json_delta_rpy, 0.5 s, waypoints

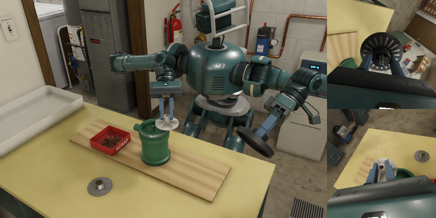R 527 41 233, 64 41 -65, 54 -84 -1, 20. L 528 349 266, 73 -34 -60, 66 12 74, 46. Base. Camera 1172 463 730, -71 -48 -52, -54 84 -4

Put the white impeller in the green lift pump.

{"right": {"position": {"x": -12.6, "y": -66.1, "z": -23.2}, "rotation": {"roll": 0.0, "pitch": 0.0, "yaw": 0.5}, "grip": 0.00}, "left": {"position": {"x": -0.3, "y": 0.0, "z": 0.0}, "grip": 0.33}, "base": {"forward": 0.1, "left": 0.0, "turn_left": 0.0}}
